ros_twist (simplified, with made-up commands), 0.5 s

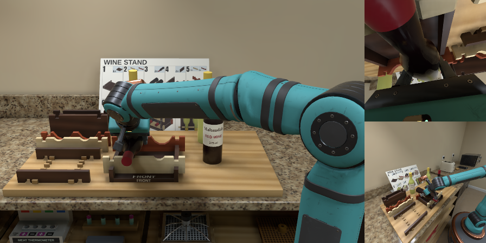R 606 291 984, 64 -12 -76, 19 98 0, 60. Camera -464 342 1450, 92 -17 -36, -19 -98 0

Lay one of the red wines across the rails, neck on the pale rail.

twist: {linear: {x: 0.001, y: 0.000, z: -0.006}, angular: {x: 0.00, y: 0.01, z: 0.00}}
gripper: {position: 0.070}
